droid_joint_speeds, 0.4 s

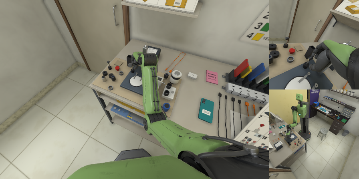R joints 30 -9 95 -73 -1, 664 -64 114, 26 15 -95, 96 5 27, 32, tips 15 24 124, 23 70 125, 7 70 125, -10 40 66. Torso joints 699. Base. Camera 122 -8 604, 57 -6 -82, -11 -99 0

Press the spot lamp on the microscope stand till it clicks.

[-0.02, 0.00, -0.03, 0.05, 0.00, 0.67, 0.000, 0.000, 0.000, 0.000, 0.000, 0.000, 0.000, 0.000, 0.000, 0.000, 0.000, 0.000, 0.000, 0.000, 0.000, 0.000]
